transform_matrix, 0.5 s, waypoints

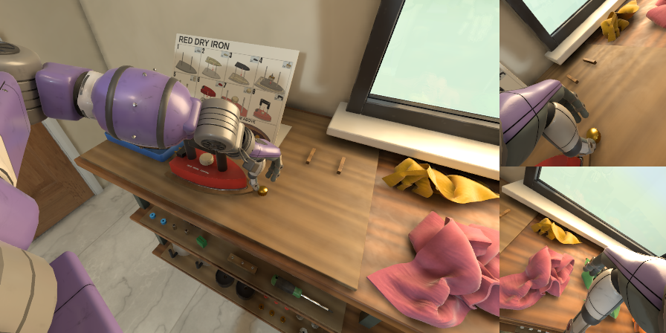R 462 -202 218, 0 0 -100, 100 0 0, 96, tips 15 -12 123, 21 106 124, 4 106 125, -13 107 122. L 482 275 60, 0 0 -100, -99 12 0, 36, tips 15 -21 125, 24 -72 125, 6 -72 125, -10 -40 66. Base. Head 41 43. Camera 175 54 458, 55 48 -68, 65 -76 0
right matrix: 0.000 1.000 -0.001 0.462 1.000 0.000 0.000 -0.202 0.000 -0.001 -1.000 0.218; gripper: 0.096; thumb: 0.015 -0.012 0.123; index: 0.021 0.106 0.124; middle: 0.004 0.106 0.125; ring: -0.013 0.107 0.122
left matrix: -0.121 -0.993 0.003 0.482 -0.993 0.121 -0.003 0.275 0.003 -0.003 -1.000 0.060; gripper: 0.036; thumb: 0.015 -0.021 0.125; index: 0.024 -0.072 0.125; middle: 0.006 -0.072 0.125; ring: -0.010 -0.040 0.066
base: 0.000 0.000 0.000
head: 0.713 0.751

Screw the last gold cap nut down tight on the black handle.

right matrix: 0.000 1.000 -0.001 0.461 1.000 0.000 0.000 -0.202 0.000 -0.001 -1.000 0.218
left matrix: -0.118 -0.993 0.002 0.482 -0.993 0.118 -0.001 0.276 0.001 -0.002 -1.000 0.040; gripper: 0.032; thumb: 0.015 -0.025 0.125; index: 0.024 -0.070 0.125; middle: 0.006 -0.069 0.125; ring: -0.010 -0.040 0.065
head: 0.712 0.751
